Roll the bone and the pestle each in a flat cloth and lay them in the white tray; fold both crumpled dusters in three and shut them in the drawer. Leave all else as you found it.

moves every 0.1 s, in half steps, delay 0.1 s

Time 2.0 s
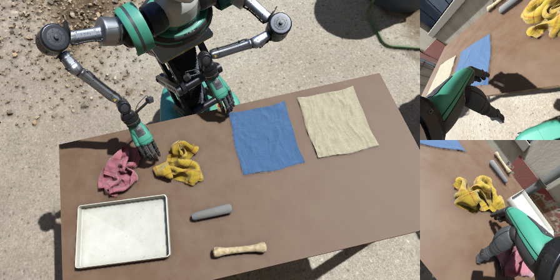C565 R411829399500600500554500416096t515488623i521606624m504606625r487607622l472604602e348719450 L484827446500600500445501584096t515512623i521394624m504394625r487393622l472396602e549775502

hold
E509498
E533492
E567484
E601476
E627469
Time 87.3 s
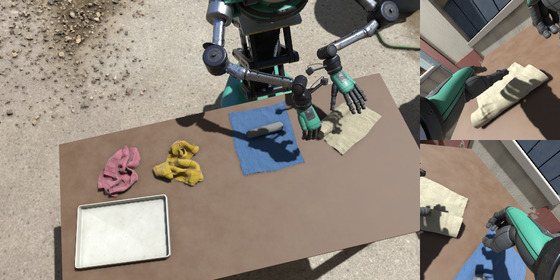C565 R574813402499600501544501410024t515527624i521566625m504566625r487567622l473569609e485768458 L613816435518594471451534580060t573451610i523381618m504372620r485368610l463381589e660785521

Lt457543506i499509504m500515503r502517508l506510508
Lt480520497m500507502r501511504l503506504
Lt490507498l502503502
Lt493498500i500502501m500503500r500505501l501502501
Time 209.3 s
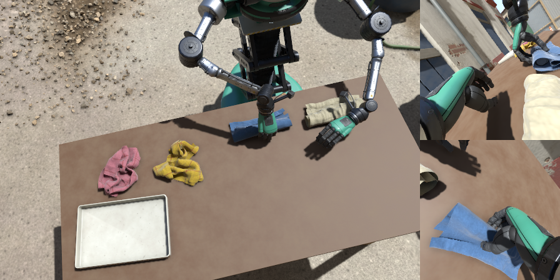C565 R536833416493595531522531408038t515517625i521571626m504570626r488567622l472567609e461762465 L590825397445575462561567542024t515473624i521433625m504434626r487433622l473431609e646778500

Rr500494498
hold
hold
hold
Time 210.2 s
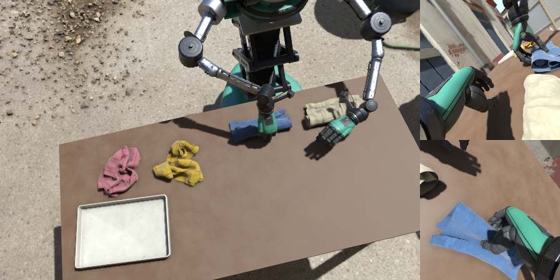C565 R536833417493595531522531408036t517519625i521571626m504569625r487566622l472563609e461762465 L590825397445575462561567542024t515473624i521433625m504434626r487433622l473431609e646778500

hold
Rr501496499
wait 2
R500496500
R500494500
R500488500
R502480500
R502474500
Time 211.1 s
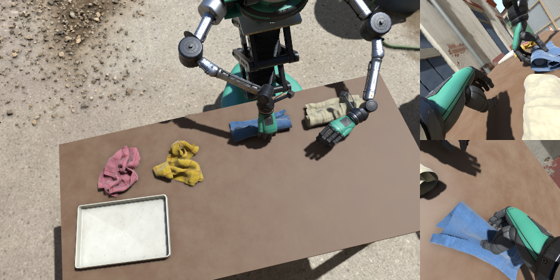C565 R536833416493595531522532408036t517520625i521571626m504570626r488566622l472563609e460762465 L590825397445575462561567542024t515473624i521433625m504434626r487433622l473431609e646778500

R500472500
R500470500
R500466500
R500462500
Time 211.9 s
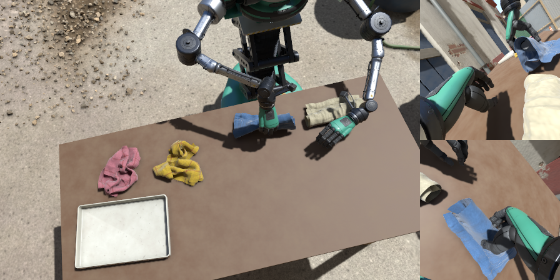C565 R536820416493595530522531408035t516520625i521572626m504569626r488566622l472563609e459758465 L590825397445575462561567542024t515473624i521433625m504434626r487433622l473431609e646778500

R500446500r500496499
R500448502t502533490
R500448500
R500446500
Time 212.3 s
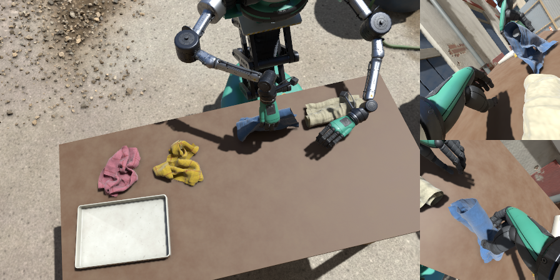C565 R536810416493595531522531408035t516521625i521572626m504569626r488565622l472563609e459753466 L590825397445575462561567542024t515473624i521433625m504434626r487433622l473431609e646778500

R500448500r500496499
R502452502
R500458500
R500468500
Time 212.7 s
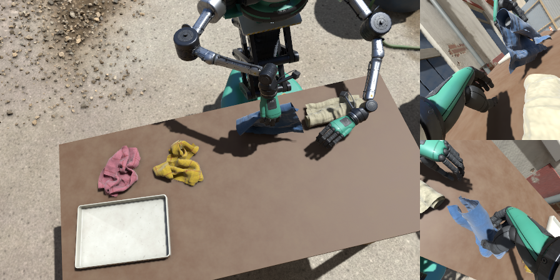C565 R536800416493595531522531408035t516521625i521572626m504569626r487564622l472563609e459750465 L590825397445575462561567542024t515473624i521433625m504434626r487433622l473431609e646778500

R500478500
Rr500496499
hold
R500496502
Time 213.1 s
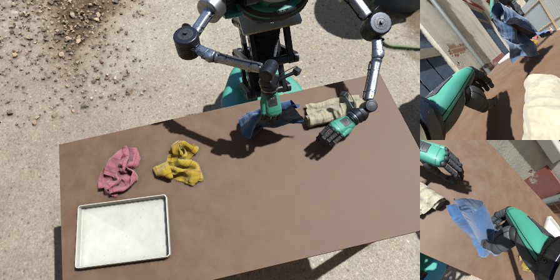C565 R536796416493595531522531408035t516521625i521572626m504569626r487563621l472563609e459749465 L590825397445575462561567542024t515473624i521433625m504434626r487433622l473431609e646778500

Rm500489496
Rr501498500
hold
Ri500479494
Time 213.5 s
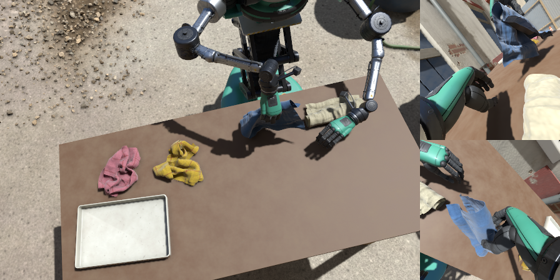C565 R536796416493595531522532408034t516521625i521572626m504570626r487560621l472563609e459749465 L590825397445575462561567542024t515473624i521433625m504434626r487433622l473431609e646778500

Rr500498500
hold
Ri499479494r500499500
Rr500502500
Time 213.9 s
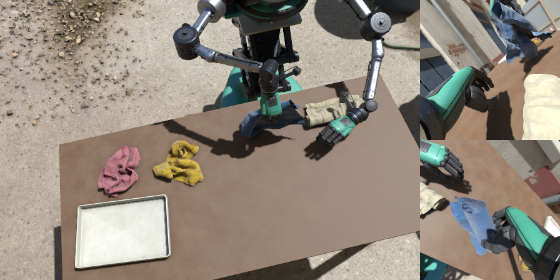C565 R536796416493595531522532408034t516521625i522572626m504570626r488558621l472563609e459749465 L590825397445575462561567542024t515473624i521433625m504434626r487433622l473431609e646778500

Rl500499500
Rr500501500
Rr500498499
hold
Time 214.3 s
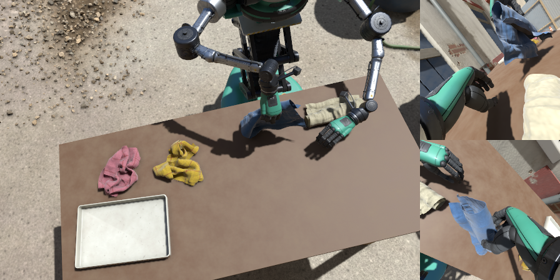C565 R536796416493595531522532408034t515521625i521572626m504570626r488560621l472563609e459749465 L590825397445575462561567542024t515473624i521433625m504434626r487433622l473431609e646778500

hold
hold
hold
hold
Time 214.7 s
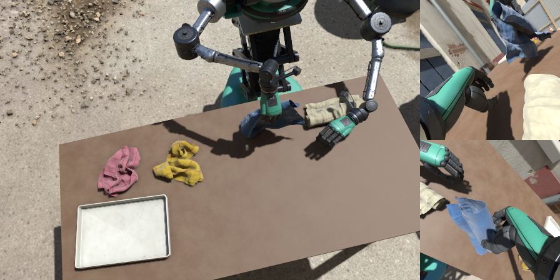C565 R536796416493595531522532408034t515521625i521572626m504570626r488558620l472563609e459749465 L590825397445575462561567542024t515473624i521433625m504434626r487433622l473431609e646778500

hold
hold
hold
hold
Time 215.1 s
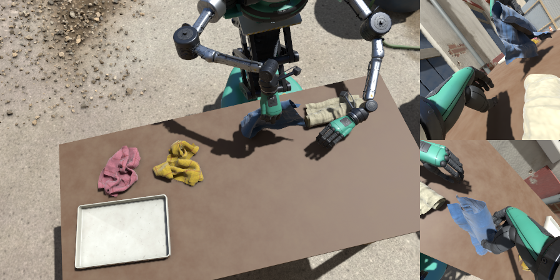C565 R536796416493595531522532408034t515521625i521572626m504570626r488558620l472563609e459749465 L590825397445575462561567542024t515473624i521433625m504434626r487433622l473431609e646778500

hold
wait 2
R499496504
R497494512498500502500
R495490522496500501500e486490509
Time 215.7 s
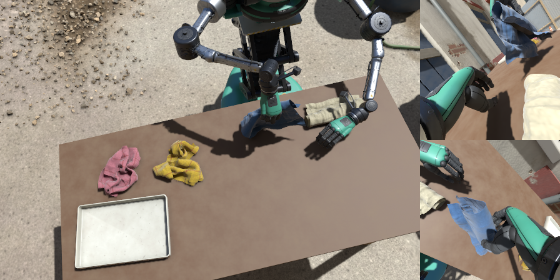C565 R536796416493595531522532408034t515521625i521572626m504570626r488558620l472563609e459749465 L590825397445575462561567542024t515473624i521433625m504434626r487433622l473431609e646778500

R493488531494500499500
R492486539492500498500
R492488547492500498500
R492486547492500498500
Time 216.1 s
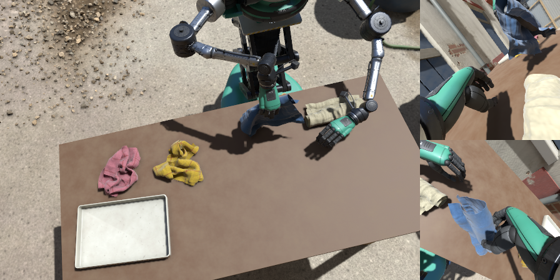C565 R535794422493596527522528407034t515521625i521572626m504570626r488558620l472563609e455748468 L590825397445575462561567542024t515473624i521433625m504434626r487433622l473431609e646778500

R491488543494500499500
R493494533494500499500
R495502522494500499500
R500514502494500499500
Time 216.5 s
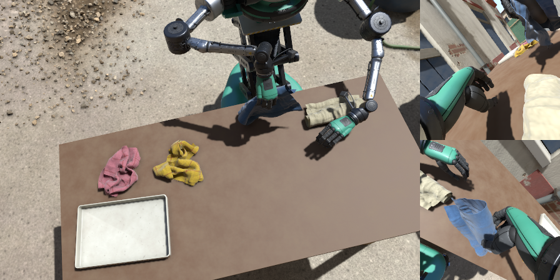C565 R533793430494597522523522405034t515521625i521572626m504570626r488558620l472562609e450748472 L590825397445575462561567542024t515473624i521433625m504434626r487433622l473431609e646778500

R503526484494500499500
R506534473494500499500
R507536469492500498500
R507536469492500498500e508508493
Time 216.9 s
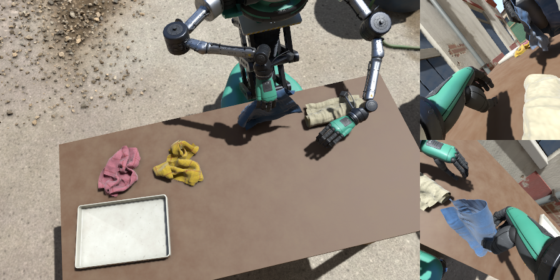C565 R534798428495598518523518404034t515521625i521572626m504570626r488558620l472562609e449750472 L590825397445575462561567542024t515473624i521433625m504434626r487433622l473431609e646778500

R507536469492500498500
R507536467494500499500
R507536467494500499500
R507536469492500498500
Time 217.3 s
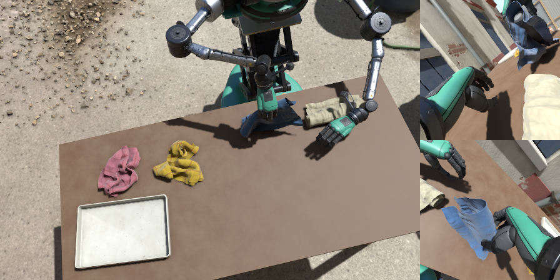C565 R535806421496599513523514404034t515521625i521572626m504570626r488558620l472562609e451752470 L590825397445575462561567542024t515473624i521433625m504434626r487433622l473431609e646778500

R507534469493500496500
R507530467493500496500
R508524465494500499500
R508516463494500499500
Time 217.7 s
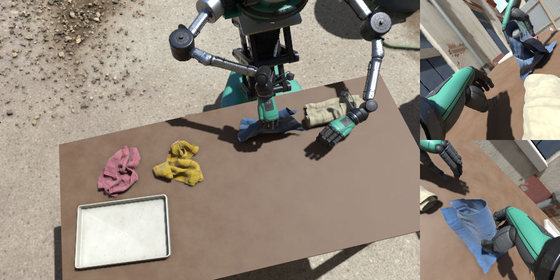C565 R536814414498600509523509403034t515521625i521572626m504570626r488558620l472562609e454756469 L590825397445575462561567542024t515473624i521433625m504434626r487433622l473431609e646778500

R508510461494500499500
R508504461494500499500e521502488
R508504461e521498488
R509502459496500499500t503533489e521498488
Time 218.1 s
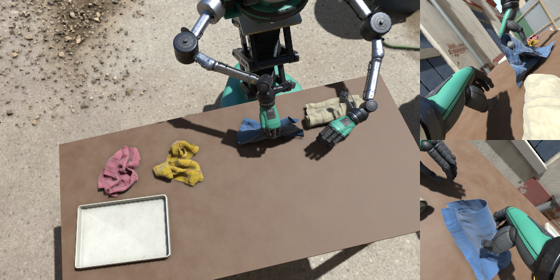C565 R538817406498600505523506403034t515521625i521572626m504570626r488558620l472562609e457758467 L590825397445575462561567542024t515473624i521433625m504434626r487433622l473431609e646778500

R508504461494500499500
R508504461
R508504461496500499500
R508504465496500499500
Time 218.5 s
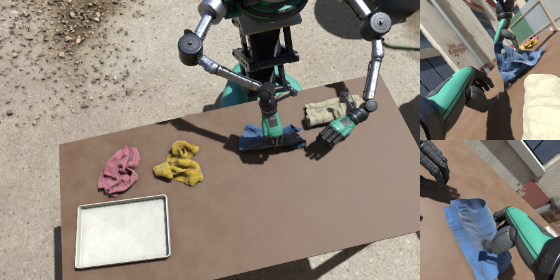C565 R540819398499600503523503403034t515521625i521572626m504570626r488558620l472562609e462758464 L590825397445575462561567542024t515473624i521433625m504434626r487433622l473431609e646778500

R507506469
R506510473
R505514477498500500500
R504516480
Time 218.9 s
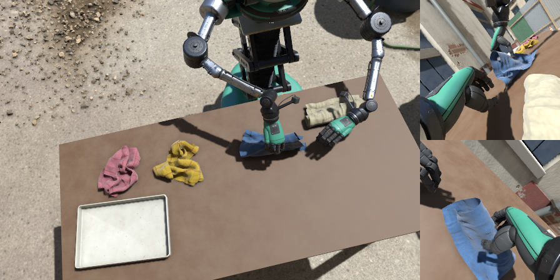C565 R541821391499600501523502403034t516521625i521572626m504570626r488558620l472562609e466760462 L590825397445575462561567542024t515473624i521433625m504434626r487433622l473431609e646778500

R502514482
R504514480
R504514480
R504514480498500498500
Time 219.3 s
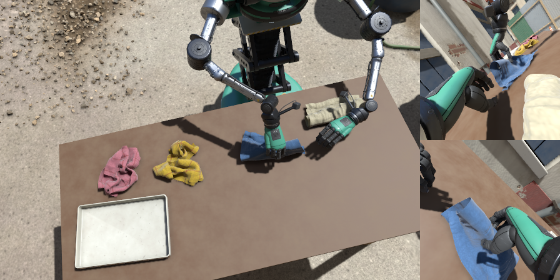C565 R542824386499600501523501403034t517521625i521572626m504569626r488559620l472562609e469761461 L590825397445575462561567542024t515473624i521433625m504434626r487433622l473431609e646778500

R504514482
R502514482
R504514482
R504512482e520500492
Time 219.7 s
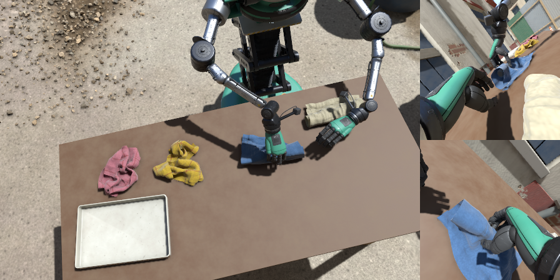C565 R543828383500600501523501403033t517522625i521572626m504568625r488559621l472562609e473763460 L590825397445575462561567542024t515473624i521433625m504434626r487433622l473431609e646778500

R503510484
R502514490t501525491m500493498r500499500l501499500
R499518494t501513496i499489497m500496500
Rt500507499i499492499m500498501r500501501l500499500
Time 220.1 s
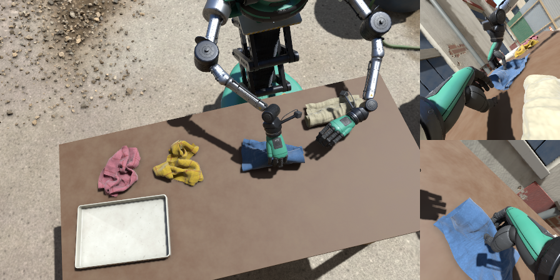C565 R544828379501600500523500403012t516536621i521563624m504562623r488558620l472562609e476763459 L590825397445574462561567542024t515473624i521433625m504434626r487433622l473431609e646778500

Rt500502501i500496500l500498500
Rt500501501l500498500
Rl500498500
hold
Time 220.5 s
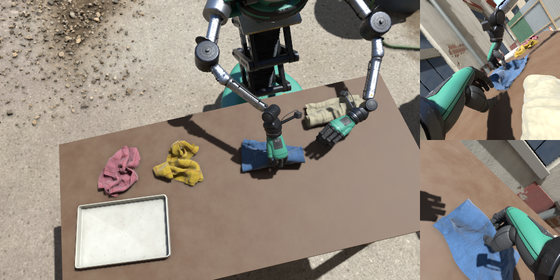C565 R544828379501600500523499403014t515532623i521561625m504561625r488559621l472560609e476763459 L590825397445574462561567542024t515473624i521433625m504434626r487433622l473431609e646778500

Rt500505499l500499500
hold
hold
hold
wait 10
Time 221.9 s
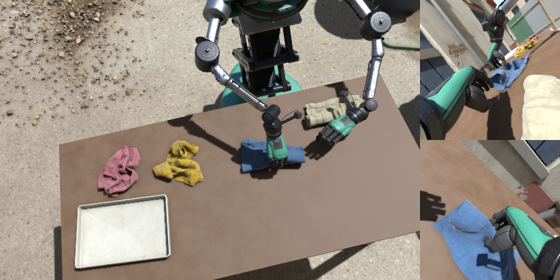C565 R544828379501600500523500403016t515530624i521561625m504561625r488559621l472559609e476763459 L590825397445574462561567542024t515473624i521433625m504434626r487433622l473431609e646778500

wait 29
R498514502t500501500i500501500m500503500r500504500l500505500
R498508502t500495500i500507500m500509500r500509500l499511500
R498500500t500491501i500510501m500511501r500509500l498514500
R498488500t500491501i500509500r500510500l500511500
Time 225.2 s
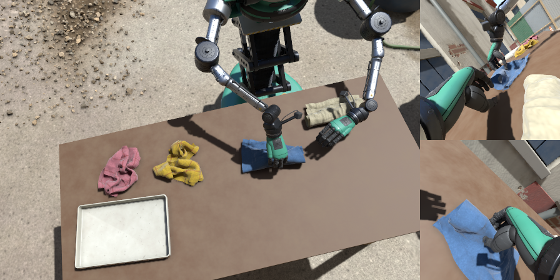C565 R544828379500600500523500403024t515528624i521566625m504567625r488565621l472566610e476763459 L590825397445575462561567542024t515473624i521433625m504434626r487433622l473431609e646778500

R497476503i500505500
R492470507500498502500t500498500i500501500m500501500
R483470511500496502500
R472468515502494500500
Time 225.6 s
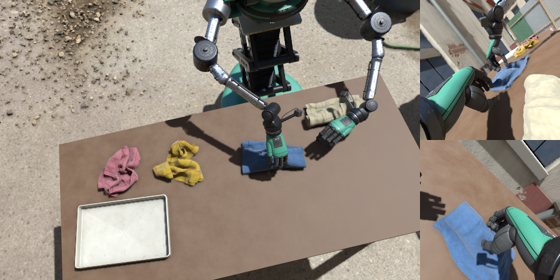C565 R543824380500600500524500403036t515521625i521573626m504572626r488573621l472574609e475762459 L590825397445575462561567542024t515473624i521433625m504434626r487433622l473431609e646778500

R463466521502492500500
R456464525502488500500
R453464527500488500500
R458468526500488500500
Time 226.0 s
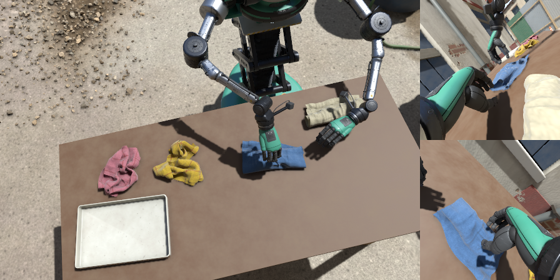C565 R535817384499600501531501405036t515521624i521572626m504572625r488573621l472575609e466759462 L590825397445575462561567542024t515473624i521433625m504434626r487433622l473431609e646778500

R465474521502490500500
R474482515
R484488509502496500500
hold
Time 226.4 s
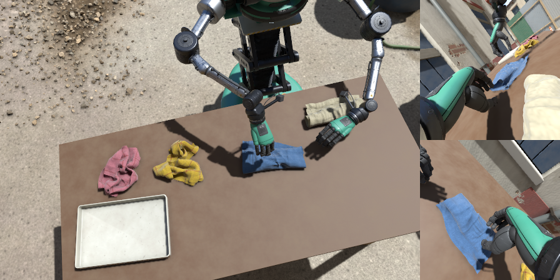C565 R529812388499600501536501407036t515521624i521572626m504572625r488573621l472575609e457757466 L590825397445575462561567542024t515473624i521433625m504434626r487433622l473431609e646778500

R500498502
R500500502
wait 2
R500500500
Rt500504500i500496500m500497500r500498500l500498500 L500498502
R503500505t500506500i500494500m500495500r500495500l500496500 L501494504502498498500
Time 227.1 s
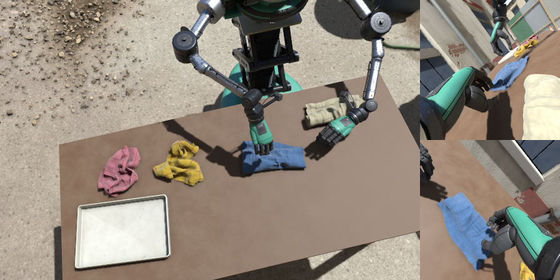C565 R528812388499600501536501407036t515521624i521572626m504572625r488573621l472575609e456757467 L590825397445575462561567542024t515473624i521433625m504434626r487433622l473431609e646778500

R505500513498498500500t500503500i500498500m500498500l500495500e495494503 L502486511505494497500
R509502526498496500500t500508498i500496499m500498499r500496500e488494508 L502472521507488495500
R513502535497496497500t500502500i500499500m500498500r500499500e483498511 L500460531511482494500
R519506547497494497500t500504499i500496499r500499500e481502512 L499450541516476491500
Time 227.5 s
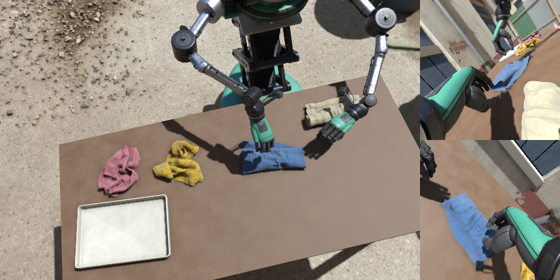C565 R529812391499600500538500408024t515528624i521567625m504568625r488568621l472570610e455756468 L590821400449577462560564548024t515473624i521433625m504434626r487433622l473431609e651775502

R521506554497494495500t501508498i500494498m500497499 L499448545519472490500
R523506556497494495500t500498501i500501500m500499500 L496456548521472490500
R523504556497494495500i500503501 L489470551521472490500
R525504556497492497500 L485484552521472490500
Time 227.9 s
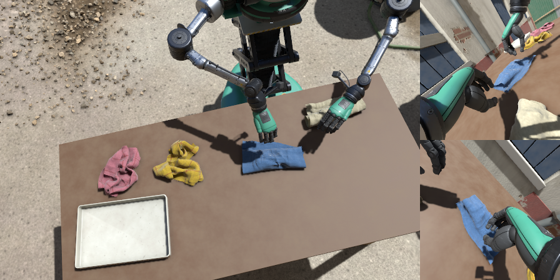C565 R534813402502600497541497409019t516531624i521564625m504566625r488567621l472569610e451757470 L590813409461585464553552567024t515473624i521433625m504434626r487433622l473431609e661759509

R523506556497492497500 L483496552521470490500
R523508556497492495500 L483504552521470490500
R523506556497494495500 L483508550521470488500
R523506556497494495500 L483508550521472488500
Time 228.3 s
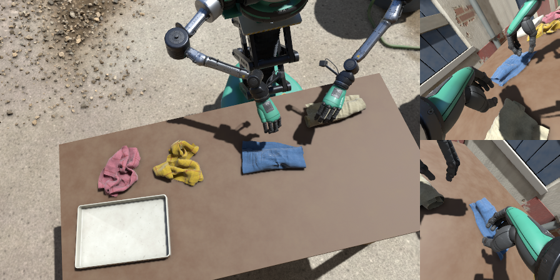C565 R539814413505600495546493412024t515527625i521566625m504566625r488567621l472569610e448758473 L587812419473591469540539583024t515473624i521433625m504434626r487433622l473431609e659739509

R525506556497492495500 L483508550521472488500e452426484
R523506556497492495500 L481508549521472488500e454442484
R523506556497494497500 L481508549521472488500e458456485
R520504551498494498500e498500502 L482506545519474490500e468472487
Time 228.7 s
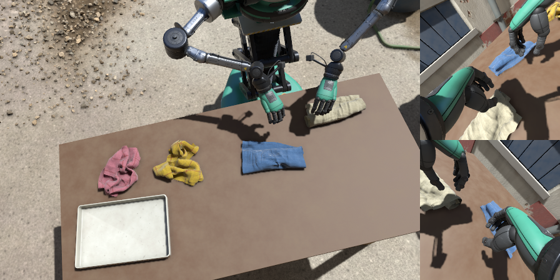C565 R544816424509599493550489414024t515527625i521566625m504566625r488567621l472569610e446760475 L584814430485597479524524594024t515473624i521433625m504434626r487433622l473431609e651724506

R517506543498494498500 L483506539516478491500e480486490
R512502529498496498500 L488504528512486492500e488496491
R508502520 L492502517507492495500e493504492
R504500509 L496500507502496498500
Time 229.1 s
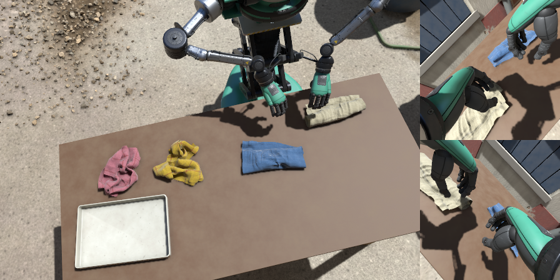C565 R547817432510599491553487416024t515527625i521566625m504566625r488567621l472569610e446760475 L582816437493599487512514598024t515473624i521433625m504434626r487433622l473431609e647721504

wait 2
L500500500
hold
B502500499
B507498494
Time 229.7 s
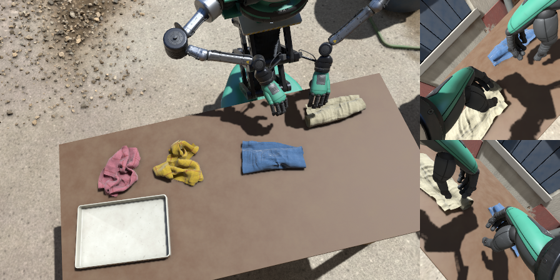C565 R547817432510599492553487416024t515527625i521566625m504566625r488567621l472569610e446760475 L582816438494599487511513599024t515473624i521433625m504434626r487433622l473431609e647721504

B514496488
B522494481
B529492476
B534490471
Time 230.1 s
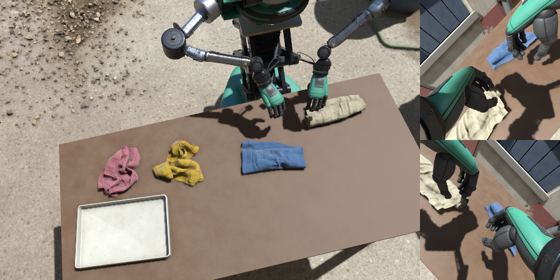C565 R544816428510599491550487414024t515527625i521566625m504566625r488567621l472569610e444760473 L578815432493599487513514598024t515473624i521433625m504434626r487433622l473431609e645721496

B537489469
B538489467
B538489467
B537490469
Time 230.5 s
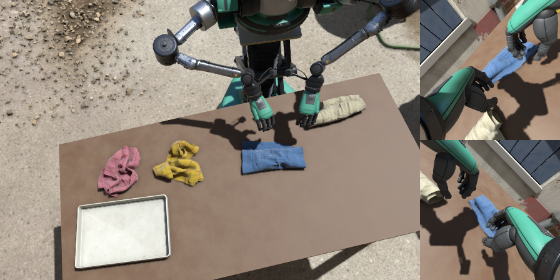C565 R531817413509599491543487410024t515527625i521566625m504566625r488567621l472569610e436760467 L566816414492599488522513597024t515473624i521433625m504434626r487433622l473431609e638721472

B533491472
B528492476
B522493481
L500496506500500500500 B515496488
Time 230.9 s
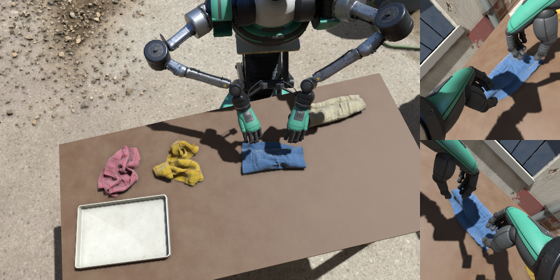C565 R519817400508599490535488407024t515527625i521566625m504566625r488567621l472569610e428760462 L554816399491599489530513595024t515473624i521433625m504434626r487433622l473431609e630721451

B507498494
hold
hold
hold
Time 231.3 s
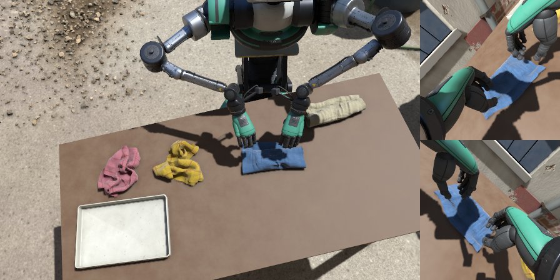C565 R515817397508599490533488406024t515527625i521566625m504566625r488567621l472569610e426760461 L550816395491599490532513594024t515473624i521433625m504434626r487433622l473431609e627721445

hold
hold
R500506500 L498506498
R500512500 L498512500500498500500e506520492
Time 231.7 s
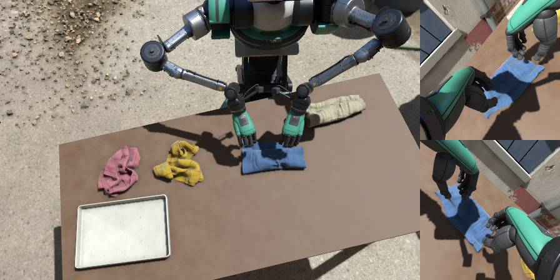C565 R515817397508599490533487406024t515527625i521566625m504566625r488567621l472569610e426760461 L550816395491599489532513594024t515473624i521433625m504434626r487433622l473431609e628721445

R502524500502502500500 L496524498502496500500e512540486
R502534498502504500500 L496534496502494500500e512554482
R502544498502504498500 L496546494502494500500e508560480
R500546498502504498500e502514498 L494546494502494502500e506560482
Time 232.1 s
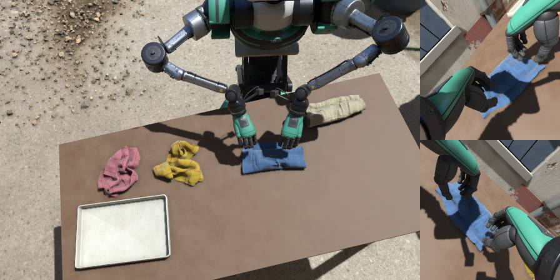C565 R515821397508599490532488406024t515527625i521566625m504566625r488567621l472569610e427762460 L549820395491599490529512595024t515473624i521433625m504434626r487433622l473431609e629728443

R500544500e506518496 L494544498e508560486
R502530498 L496530498500498500500e512552494
R502528502 L500528502e510546496
R500518500 L500520500e506532498
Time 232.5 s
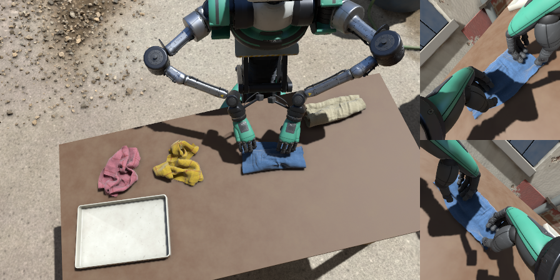C565 R516830397509599491530489405024t515527625i521566625m504566625r488567621l472569610e428765459 L548829394491599492527511596024t515473624i521433625m504434626r487433622l473431609e630740440

R498516502 L500516500
R500506500 L500508498
Lr500499500
R500500500
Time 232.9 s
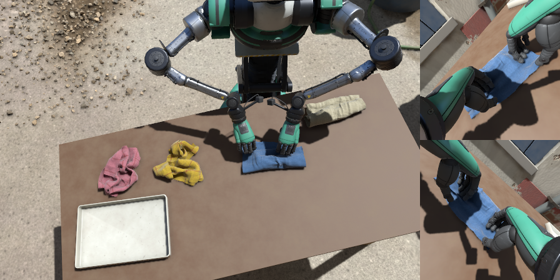C565 R515833397509599491530489405024t515527625i521566625m504566625r488567621l472569610e428767459 L548832394492599491527511596024t515473624i521433625m504434625r487434622l473431609e631744439

hold
R500500500
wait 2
R500502500 L500502500
R500504500 Lr501499500
R502506500 L500504500
